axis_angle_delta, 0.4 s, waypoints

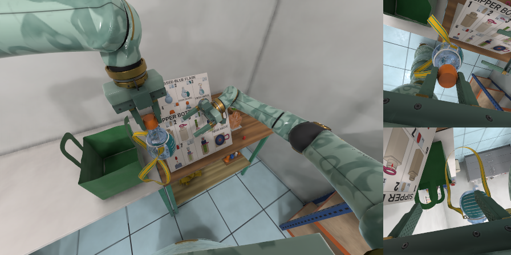R 507 -51 1088, -29 86 -41, -95 -32 0, 100. L 386 70 1230, 6 -7 -100, 42 -90 8, 35. Base. Camera 121 -10 1461, 70 -8 -71, -12 -99 0

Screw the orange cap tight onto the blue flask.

right position: 0.0 0.0 0.0
left position: 0.4 9.5 6.1; rotation: -0.25 0.00 0.97 42.4; gripper: 2.5
base: 0.0 0.0 0.0
